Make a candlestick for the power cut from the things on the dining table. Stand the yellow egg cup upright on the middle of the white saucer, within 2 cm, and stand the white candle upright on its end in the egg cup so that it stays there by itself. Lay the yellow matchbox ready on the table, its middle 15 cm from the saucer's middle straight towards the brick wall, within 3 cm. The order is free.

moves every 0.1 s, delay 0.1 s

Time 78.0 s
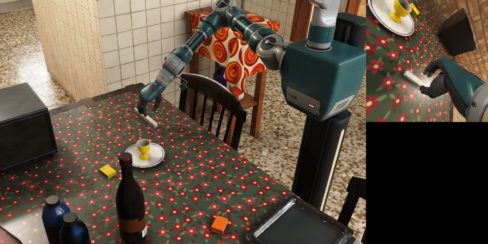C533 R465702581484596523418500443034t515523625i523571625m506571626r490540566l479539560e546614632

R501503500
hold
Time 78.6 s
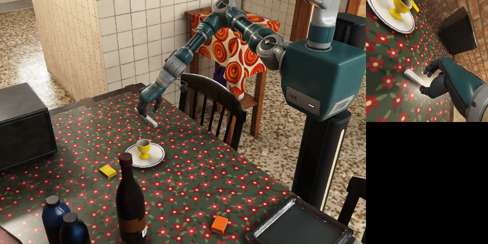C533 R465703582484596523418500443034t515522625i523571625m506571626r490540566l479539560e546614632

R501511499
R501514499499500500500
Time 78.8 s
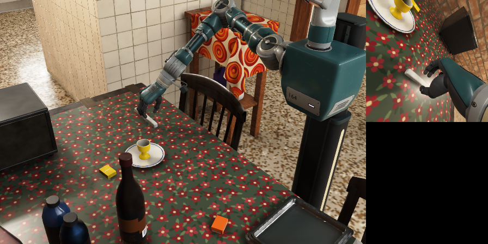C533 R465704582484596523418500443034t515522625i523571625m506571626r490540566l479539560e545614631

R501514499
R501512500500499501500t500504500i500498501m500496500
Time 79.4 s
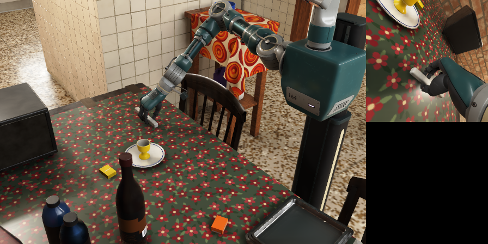C533 R464711581483596522418499442018t515530625i524564626m506563626r490540566l479539560e543617631

Rt502511496i499494498m500494497r500500499l500500499
Rt503522493i498490497m500490496r500500497l500500497
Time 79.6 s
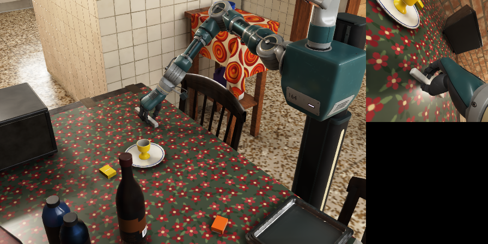C533 R464711581484596522418499442018t514530625i524562626m506562626r490540566l479539560e543617630

Rt504529488i498486495m500487494l501500497
Rt503528489r500500497
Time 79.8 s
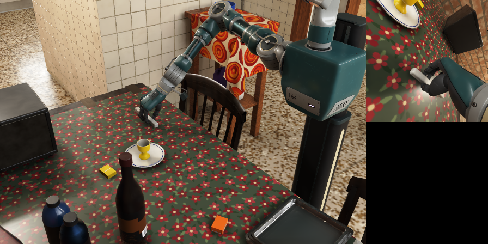C533 R464711581484596522418499442015t515531624i523562625m506562625r490540565l479539558e543617630

R501499500m499487494r500500497l501501497
R501495499
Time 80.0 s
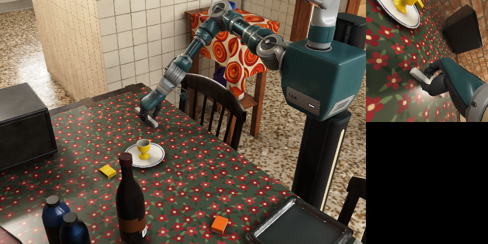C533 R464711582484596522418499442014t515533624i524562625m507562625r490540563l479539557e543617630

R501490499r500500497l500500498
R501481498r500501497l500500498
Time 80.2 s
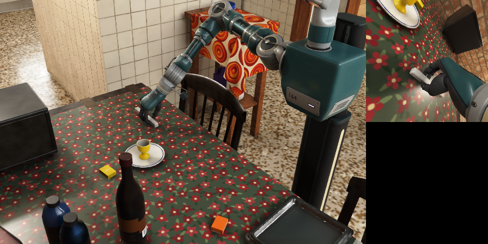C533 R464711582484596522418499442014t515532624i524562625m506562625r490540561l479540555e543617631

R501474497498501500500
R501472494495502499500
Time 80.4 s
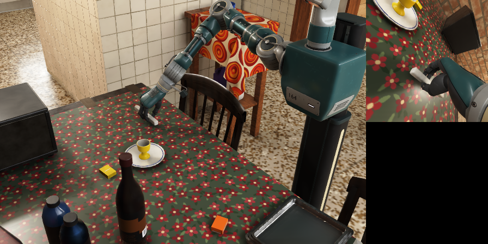C533 R464707581484596522418499442014t515532624i524562625m506562625r490540559l479539554e544616631

R501473490492503498500r500501498l500501498
R500477485488504497500
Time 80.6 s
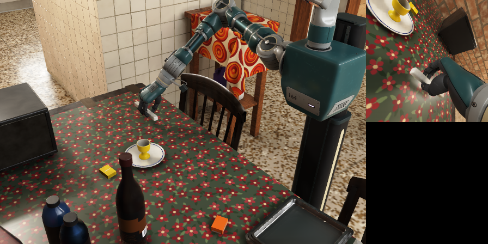C533 R465700580485597518417498444014t515532624i524562625m506562625r490541558l479540553e547612632

R499481482485505496500
R499484481484506496500r499501499l500501499
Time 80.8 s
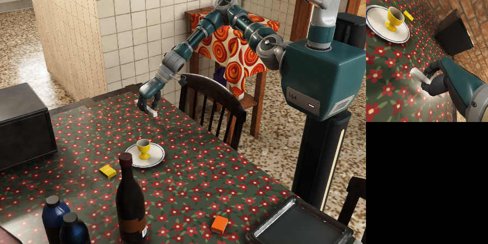C533 R464696576488599508415494447014t515532624i524562625m506562625r490541557l478541551e548611632

R500486481484506496500e501504501
R500486480484506496500
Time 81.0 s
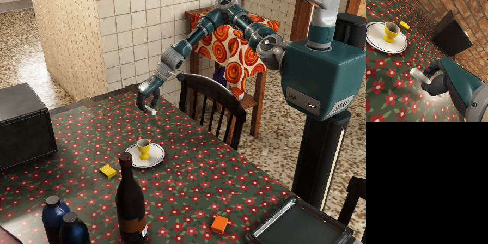C533 R464693573491600500414492450014t515532624i524562625m506562625r490542556l478541551e548611632

R500486479483506495500
R500485478483506495500
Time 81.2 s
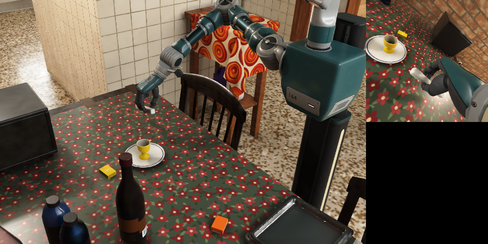C533 R464690568494599488411489455014t515532624i524562625m506562625r490542556l478541551e548612632

R500485478483506496500
R501486478482507496500
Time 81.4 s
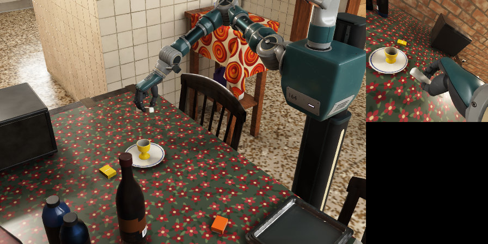C533 R464687563497597476409487461014t515532624i524562625m506562625r490542556l478542551e548612632

R501487478482507495500
R501486478483506495500
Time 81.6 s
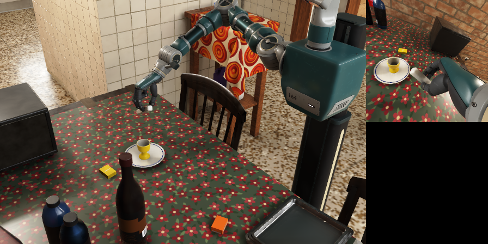C533 R464684558498593463407485467014t515532624i524562625m506562625r490542556l478542551e548613632

R501486478483506495500
R501487478482506495500
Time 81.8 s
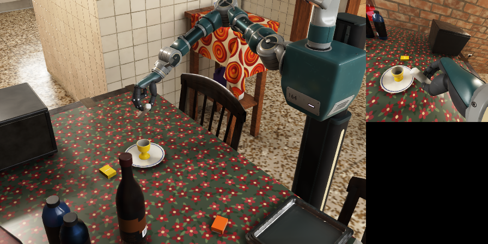C533 R464681553500588452405485474014t515532624i524562625m506562625r490542556l478542551e547614632

R501487477482506496500
R501486477483507496500
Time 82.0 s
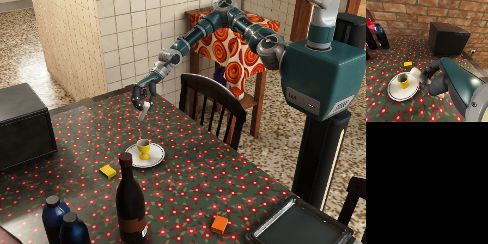C533 R464677547500578438403486481014t515532624i524562625m506562625r490542556l478542551e546616632

R502487477483507495500
R502487478483506495500
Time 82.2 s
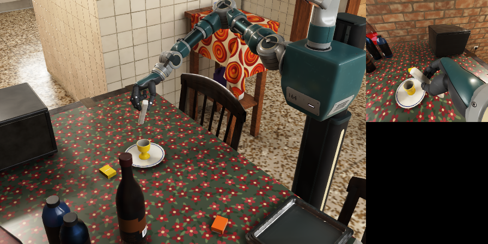C533 R463675544500572431402486486014t515532624i524562625m506562625r490542556l478542551e546615632

R502488478484506496500e490495494
R502487476484506496500e486487491
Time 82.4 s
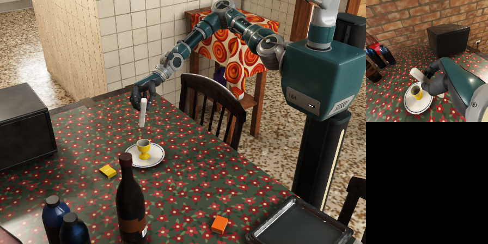C533 R463672539499562422401489492014t515532624i524562625m506562625r490542556l478542551e544616631

R503488475483506496500e485491490
R502487475483506496500e487503493
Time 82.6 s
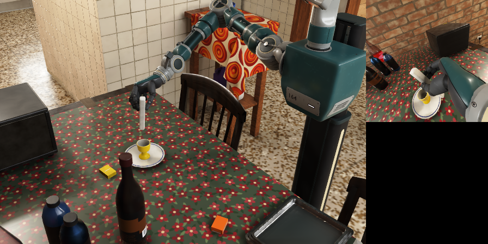C533 R463669534497553415400492498014t515532624i524562625m506562625r490542556l478542551e541613629

R502490478484506496500
R502494482487505497500
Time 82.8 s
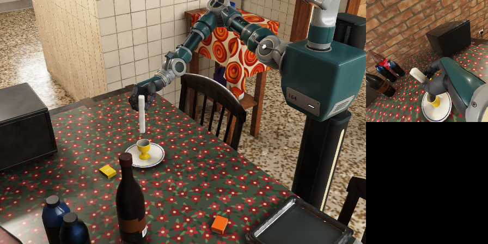C533 R464666529495542409400495503014t515532624i524562625m506562625r490542556l478542551e539612627

R502500487491503497500
R501502492495502499500
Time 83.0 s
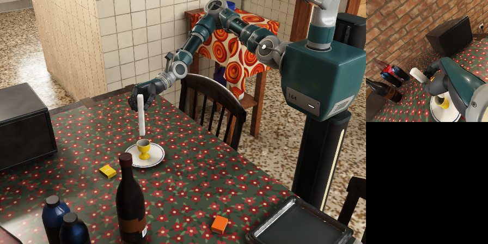C533 R463664525492532406400498507014t515532624i524562625m506562625r490542556l478542551e537615627

R501503496498501500500
R502503498
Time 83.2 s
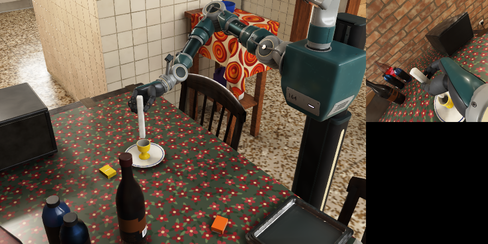C533 R463665524491528404400500509014t515532624i524562625m506562625r490542556l478542551e535617626

hold
R502499499500500500500t504527489r500501500
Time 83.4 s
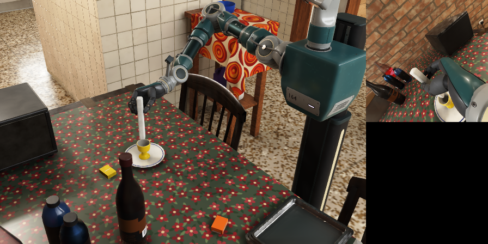C533 R463666523491528404400500509014t515532624i524562625m506562625r490542556l478542551e535618626

hold
hold
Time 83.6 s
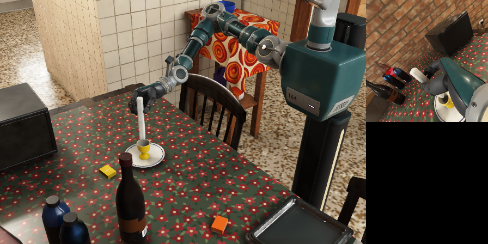C533 R463666523491528404400500509014t515532624i524562625m506562625r490542556l478542551e535618626

R501501498
R502503498
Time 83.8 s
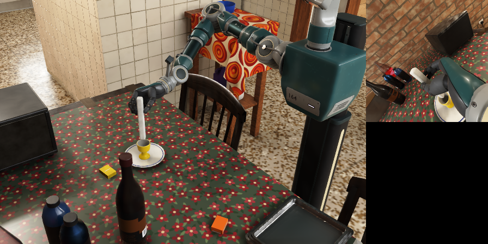C533 R463666523491528404400500509014t515532624i524562625m506562625r490543556l478542551e535618626

R502505498
R503505497
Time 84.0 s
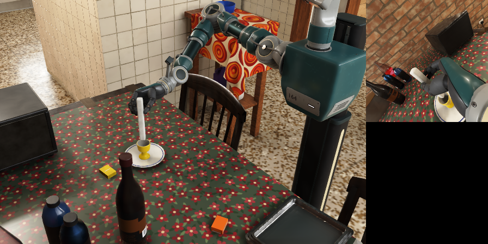C533 R464667523491528404400500509014t515532624i524562625m506562625r490543556l478542551e534619626

R503505497499500500500
R503504498
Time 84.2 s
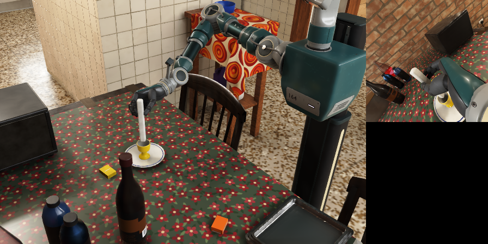C533 R464668523491528404400500509014t515532624i524562625m506562625r490543556l478542551e534619626

R502504498
R502504498
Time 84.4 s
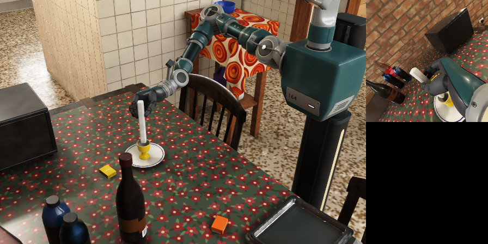C533 R464669522491527404400500509014t515532624i524562625m506562625r490543556l478542551e534620626

R502505499
R502505499
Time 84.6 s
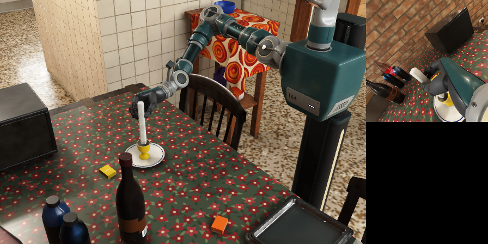C533 R464670522491527404400500509014t515532624i524562625m506562625r490543556l478542551e533621625

R501505499
R502499499
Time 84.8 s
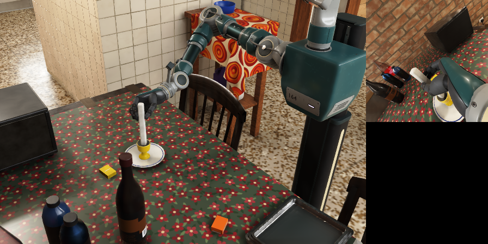C533 R464671522491527404400500509014t515532624i524562625m506562625r490543556l478542551e533621625

hold
R501497499
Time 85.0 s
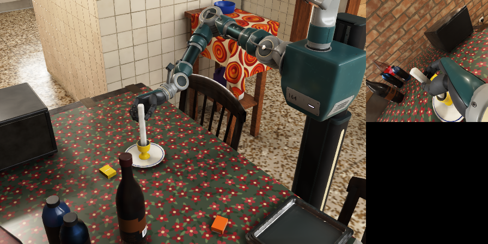C533 R464672522491527404400500509014t515532624i524562625m506562625r490543556l478542551e533621625

R501499499
hold
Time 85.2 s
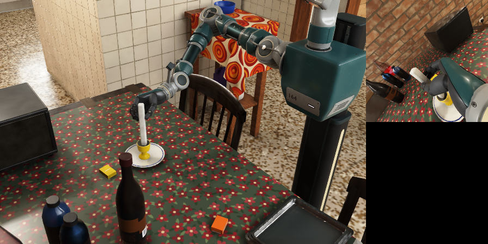C533 R464671522491527404400500509014t515532624i524562625m506562625r490543556l478542551e533621625

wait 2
R501500499
R500502500
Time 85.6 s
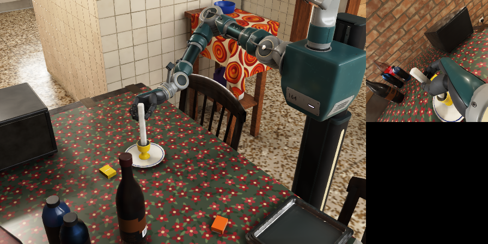C533 R464671522491527404400500509014t515532624i524562625m506562625r490543556l478542551e533621625

R500504500
R501505500
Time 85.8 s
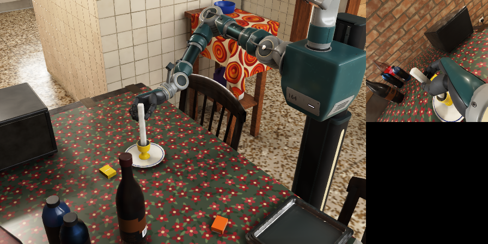C533 R464672523491527404400500509014t515532624i524562625m506562625r490543556l478542551e533622625

R501505499
R501504499
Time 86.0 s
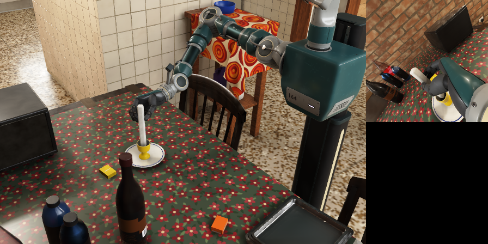C533 R464673523491527404400500509014t515532624i524562625m506562625r490543556l478542551e533622625

R502504499
R502504499
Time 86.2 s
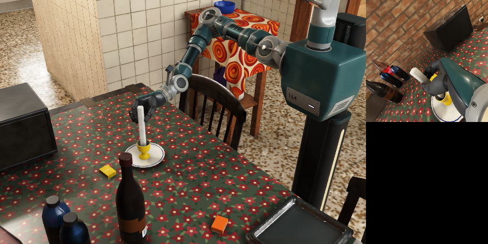C533 R463674523491527404400500509014t515532624i524562625m506562625r490543556l478542551e532623625

R502504499
R502504499
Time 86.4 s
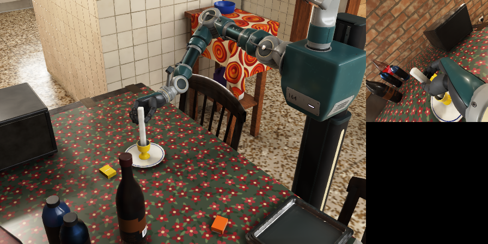C533 R464675523491527404400500509014t515532624i524562625m506562625r490543556l478542551e532623625

R501505499
R501504499
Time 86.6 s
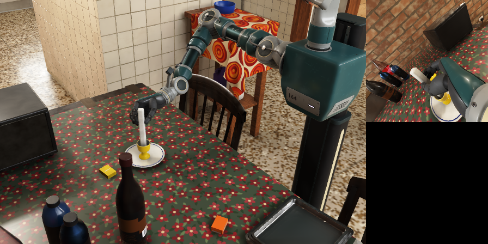C533 R464676523491527404400500509014t515532624i524562625m506562625r490543556l478542551e532624625

R501503499
R501499499
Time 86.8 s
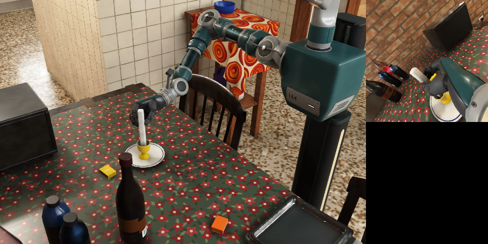C533 R464677522491527404400500509014t515532624i524562625m506562625r490543556l478542551e531625624

hold
R502499499
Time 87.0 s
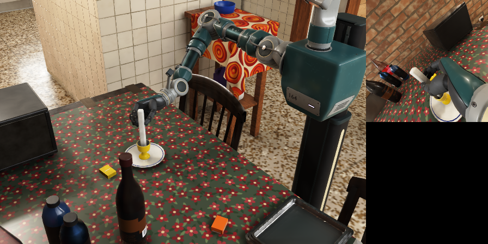C533 R464677523491527404400500509014t516532624i524562625m506562625r490543556l478542551e531625624

hold
hold
hold
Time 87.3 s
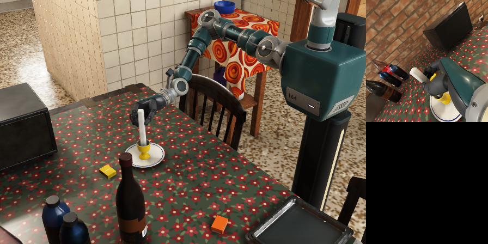C533 R464677522491527404400500509014t515532624i524562625m506562625r490543556l478542551e531625624

Rt504524490m499488495
Rt502511497i499494498m500494498
Rt500499500i500501500m501500500
Rm500501500
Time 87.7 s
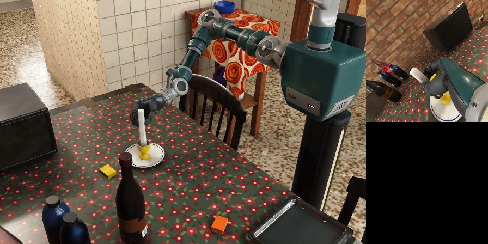C533 R464677522491527404400500509016t516531624i524562625m507562625r490543556l478542551e531625624

Rt500499500i500502500m500502500
Rt500499500i500502500m499502500
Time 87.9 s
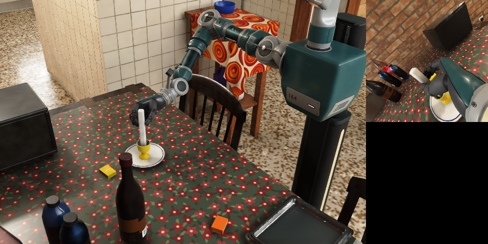C533 R464677522491527404400500509018t515530624i524563626m507563625r490543556l478542551e531625624

Rt500497500i500504500m500504500
Rt500492500i500507500m500508500r500498503l500499503
Rt500493500m500506500r500497504
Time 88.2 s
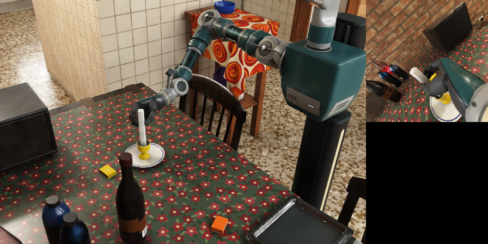C533 R464677522491527404400500509023t515528624i524566626m506566625r490543556l478541551e531625624

Rr500500505l501498506
Rr500500503l501499503
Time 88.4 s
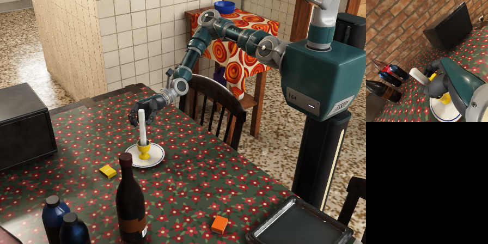C533 R464677522491527404400500509032t515524624i524570626m507571625r490541559l478541553e531625624

Rr500500502
R501499500r500500502l500500502
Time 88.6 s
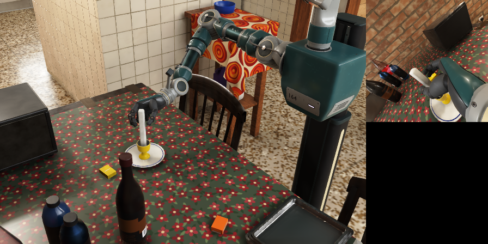C533 R464677522491527404400500509034t515522624i524571626m506571625r490541561l478539556e531625624

R502498503t500494500i499506500m500506500r500500502
R502497507t500493500i499507500m500507500r500500502
